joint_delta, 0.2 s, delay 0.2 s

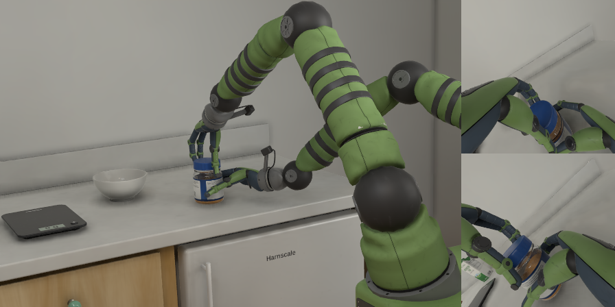R joints -25 70 -2 76 -9 -35 70, 800 250 38, 29 92 -26, 96 -30 0, 81, tips 15 -7 145, 23 88 144, 6 89 144. L joints -28 40 -38 89 13 9 -9, 799 246 101, 18 0 -98, -98 -6 -18, 76, tips 18 3 147, 23 -88 144, 5 -87 144. Torso joints 453. Camera -1008 1093 566, 87 -44 -21, -46 -89 -5

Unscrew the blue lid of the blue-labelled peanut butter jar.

R499500499498504501499485t501530504i498474495m499486497 L296741157430496679983485t500474503i498525496m501514497 T499
